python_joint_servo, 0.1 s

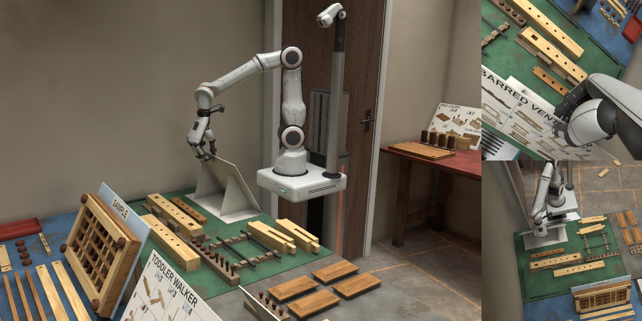R joints 30 -4 123 -13 65 -53, 387 -179 1015, -50 -2 -87, 87 3 -50, 0, tips 22 57 177, 34 76 178, 9 76 178, -14 61 79, -31 60 72. Torso joints 523. Base. Camera 1351 1583 1595, -52 -81 -29, -84 54 0
arm.servo_j([0.530, -0.071, 2.138, -0.231, 1.138, -0.922])
arm.gripper.move(0.000)
arm.move_thumb(0.022, 0.057, 0.177)
arm.move_index(0.034, 0.076, 0.178)
arm.move_middle(0.009, 0.076, 0.178)
arm.move_ring(-0.014, 0.061, 0.079)
arm.move_little(-0.031, 0.060, 0.072)
torso.move(0.523)
base.move(0.000, 0.000, 0.000)

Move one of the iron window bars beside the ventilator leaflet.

arm.servo_j([0.529, -0.071, 2.138, -0.232, 1.139, -0.921])
arm.gripper.move(0.003)
arm.move_thumb(0.022, 0.054, 0.177)
arm.move_index(0.034, 0.079, 0.178)
arm.move_middle(0.009, 0.079, 0.178)
arm.move_ring(-0.014, 0.060, 0.079)
